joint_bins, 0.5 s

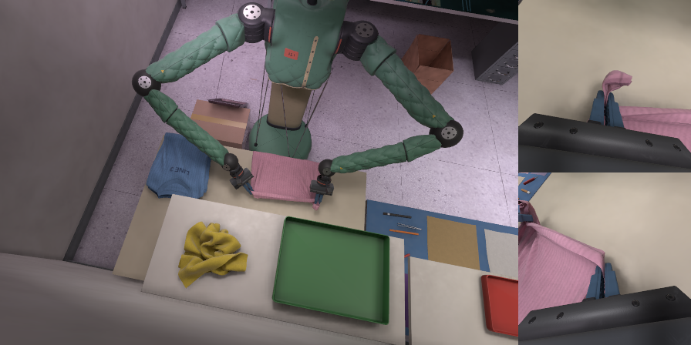R joints 81 50 -117 112 -137 19 49, 712 -119 52, 38 60 -71, 71 -68 -19, 4. L joints 84 50 -122 120 20 -60 -80, 710 229 54, 64 0 -77, 0 -100 0, 5. Torso joints 738. Camera 1159 -45 1434, -38 -3 -93, -18 98 4

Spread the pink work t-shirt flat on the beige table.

131 107 126 84 133 104 118 0 123 112 137 86 117 149 128 0 128
